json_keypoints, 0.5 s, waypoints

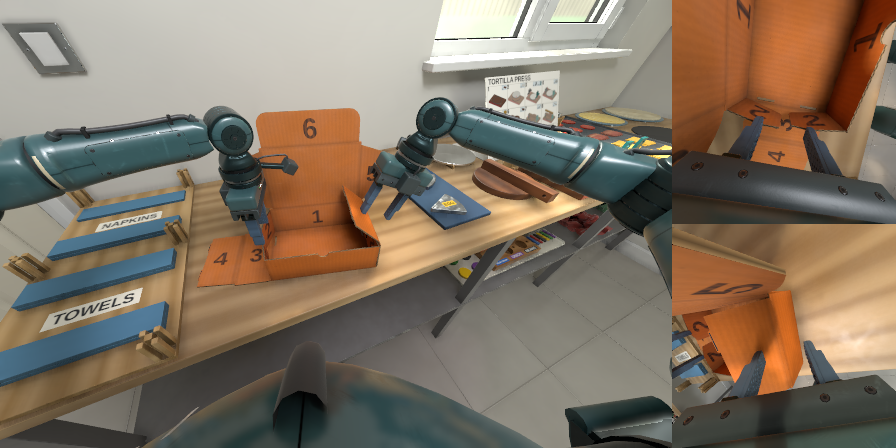R 491 -144 101, -2 40 -91, 6 -91 -40, 54. L 479 116 83, 0 -2 -100, -100 -1 0, 57. Base. Camera 108 -9 417, 74 -8 -67, -11 -99 0
{"right": {"points": [493.3, -192.1, 210.9, 488.2, -109.8, 116.2, 492.8, -177.5, 86.2]}, "left": {"points": [478.4, 117.4, 202.9, 440.4, 115.0, 82.8, 517.1, 116.0, 83.1]}, "base": [0.0, 0.0, 0.000]}

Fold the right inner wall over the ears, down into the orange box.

{"right": {"points": [471.4, -126.9, 184.5, 488.2, -78.4, 70.5, 493.2, -148.1, 63.2]}, "left": {"points": [482.7, 118.4, 185.1, 441.6, 116.0, 65.7, 520.3, 117.3, 64.5]}, "base": [-0.1, 0.0, 0.000]}
